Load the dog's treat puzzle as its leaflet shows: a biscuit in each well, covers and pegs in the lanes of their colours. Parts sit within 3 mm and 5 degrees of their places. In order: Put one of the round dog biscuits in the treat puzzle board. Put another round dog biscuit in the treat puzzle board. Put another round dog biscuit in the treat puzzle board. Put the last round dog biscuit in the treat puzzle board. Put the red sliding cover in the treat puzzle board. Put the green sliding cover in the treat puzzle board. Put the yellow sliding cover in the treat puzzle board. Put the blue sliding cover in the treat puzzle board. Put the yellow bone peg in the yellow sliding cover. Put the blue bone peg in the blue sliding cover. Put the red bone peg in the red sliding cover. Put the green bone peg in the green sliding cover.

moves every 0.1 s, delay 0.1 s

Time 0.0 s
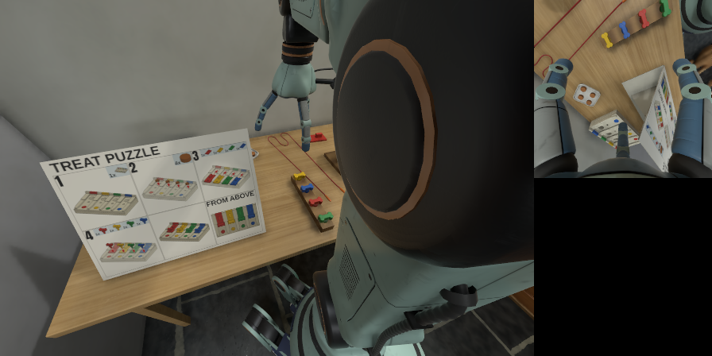C547 R511561352500600499439500420142t500418647i571541647m429541647e519508266

hold
R500498500
R501493500e502493500
R501487499e504485499
R501482499e506479499
R500477500e507477500
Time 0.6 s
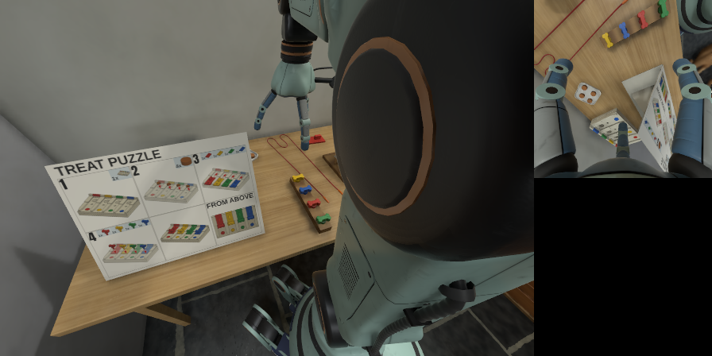C547 R510560353500600499440500420142t500418647i571541647m429541647e519510267

R500472500e507476501
R500475500e506476500
R500479500e506477500
R500481500e505478500
R500481500e505479500
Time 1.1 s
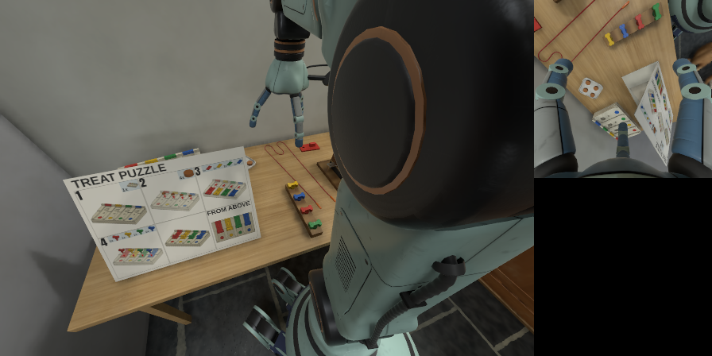C547 R507560356501600499439500420142t500418647i571541647m429541647e520508270

R499480501e504479500
R499480501e504479501
R500481500e503479500
R500482500e503480500
R500480501e502480501
